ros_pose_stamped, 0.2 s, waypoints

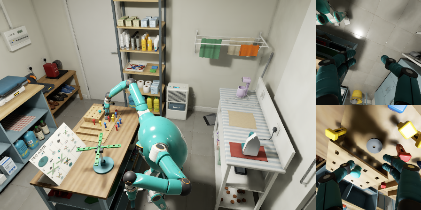R 385 -668 915, 28 -20 -94, -15 96 -25, 66, tips 0 -42 146, 12 42 147, -12 41 147. L 295 465 1042, 1 1 -100, 16 99 1, 59, tips 0 39 145, 12 -37 146, -12 -37 146. Base. Camera 322 1119 2201, -23 -78 -58, -96 29 -2
right_pose: {position: {x: 0.3848, y: -0.6683, z: 0.9152}, orientation: {x: -0.093, y: 0.980, z: -0.116, w: 0.131}}
right_gripper: {position: 0.0664}
right_thumb: {thumb_x: 0.0000, thumb_y: -0.0420, thumb_z: 0.1459}
right_index: {index_x: 0.0115, index_y: 0.0416, index_z: 0.1469}
right_middle: {middle_x: -0.0115, middle_y: 0.0413, middle_z: 0.1467}
left_pose: {position: {x: 0.2949, y: 0.4653, z: 1.0419}, orientation: {x: 0.081, y: 0.997, z: 0.004, w: 0.005}}
left_gripper: {position: 0.0592}
left_thumb: {thumb_x: 0.0000, thumb_y: 0.0389, thumb_z: 0.1454}
left_index: {index_x: 0.0115, index_y: -0.0375, index_z: 0.1463}
left_middle: {middle_x: -0.0115, middle_y: -0.0375, middle_z: 0.1463}
base: {forward: 0.0000, left: 0.0000, turn_left: 0.000}

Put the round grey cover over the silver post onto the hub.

right_pose: {position: {x: 0.3822, y: -0.6695, z: 0.9066}, orientation: {x: 0.139, y: 0.989, z: -0.033, w: 0.042}}
right_gripper: {position: 0.0667}
right_thumb: {thumb_x: 0.0000, thumb_y: -0.0421, thumb_z: 0.1459}
right_index: {index_x: 0.0115, index_y: 0.0417, index_z: 0.1469}
right_middle: {middle_x: -0.0115, middle_y: 0.0418, middle_z: 0.1466}
left_pose: {position: {x: 0.2949, y: 0.4643, z: 1.0420}, orientation: {x: 0.081, y: 0.997, z: 0.004, w: 0.005}}
left_gripper: {position: 0.0597}
left_thumb: {thumb_x: 0.0000, thumb_y: 0.0391, thumb_z: 0.1455}
left_index: {index_x: 0.0115, index_y: -0.0378, index_z: 0.1463}
left_middle: {middle_x: -0.0115, middle_y: -0.0378, middle_z: 0.1463}
base: {forward: -0.0001, left: 0.0000, turn_left: 0.000}
